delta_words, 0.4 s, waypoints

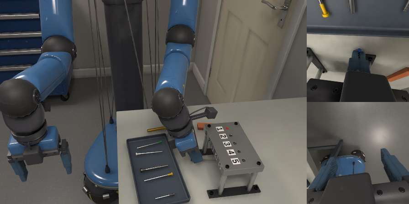R -256 517 388, 0 100 0, -98 0 -21, 94. L 132 578 484, 43 90 1, -4 0 100, 2. Camera 595, 1 61 79, 100 -1 0

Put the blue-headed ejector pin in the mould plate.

R right 0 L left 59 up 104 near 11 tipnear 7 ccw 9 tipleft 17 close 2
